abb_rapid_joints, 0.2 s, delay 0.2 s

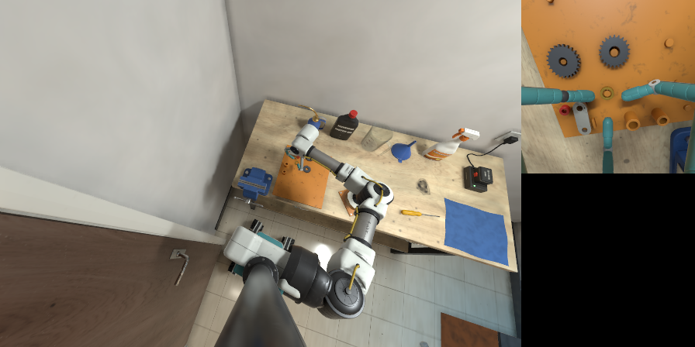R joints 72 14 -93 91 73 -84 -72, 553 62 28, 0 0 -100, -87 49 0, 42, tips 0 -27 167, 24 14 168, -24 13 167. Torso joints 497. Base. Camera 28 23 1096, 32 17 -93, 46 -89 0
MoveAbsJ [72.5,13.6,-92.7,90.5,72.7,-83.8,-72.1], vmax, fine, tool0;
g_MoveTo 41.7;
Set_thumb [0.0,-27.0,167.1];
Set_index [23.7,13.8,167.7];
Set_middle [-23.9,13.4,167.4];
Set_torso [496.9];
Set_base [0.0,0.0,0.0];

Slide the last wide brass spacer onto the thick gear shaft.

MoveAbsJ [70.7,13.0,-93.8,89.0,70.6,-81.7,-72.9], vmax, fine, tool0;
g_MoveTo 42.1;
Set_index [24.4,14.6,167.6];
Set_middle [-24.4,14.0,167.3];
Set_base [0.1,-0.1,0.0];
